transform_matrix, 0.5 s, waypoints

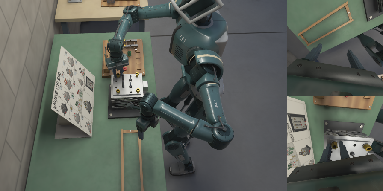R 431 -5 146, 0 0 -100, -95 -30 0, 26. L 300 396 212, 0 -1 -100, -66 -75 1, 82. Base. Camera 367 1119 1382, -4 -62 -79, -100 6 1
right matrix: 0.300 -0.954 0.001 0.431 -0.954 -0.300 0.001 -0.005 -0.001 -0.001 -1.000 0.146; gripper: 0.026
left matrix: 0.753 -0.658 0.001 0.300 -0.658 -0.753 -0.009 0.396 0.006 0.006 -1.000 0.212; gripper: 0.082
base: 0.000 0.000 0.000

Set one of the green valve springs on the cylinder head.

right matrix: 0.361 -0.932 -0.005 0.441 -0.932 -0.361 0.002 -0.070 -0.003 0.004 -1.000 0.177; gripper: 0.036
left matrix: 0.753 -0.658 0.001 0.300 -0.658 -0.753 -0.009 0.395 0.006 0.006 -1.000 0.211
